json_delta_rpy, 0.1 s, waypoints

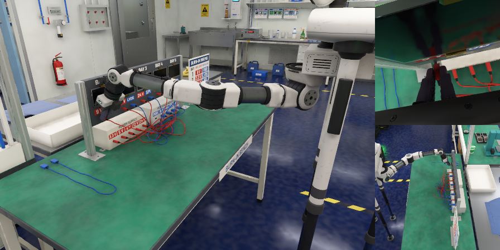R 969 289 169, 50 -4 -86, -7 -100 1, 10. Base. Camera 165 1074 587, 42 -82 -39, -89 -46 -1

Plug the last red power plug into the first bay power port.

{"arm": {"position": {"x": 14.3, "y": -1.6, "z": 0.0}, "rotation": {"roll": 0.3, "pitch": -0.2, "yaw": 0.0}, "grip": 0.00}, "base": {"forward": 0.1, "left": -0.2, "turn_left": 0.0}}
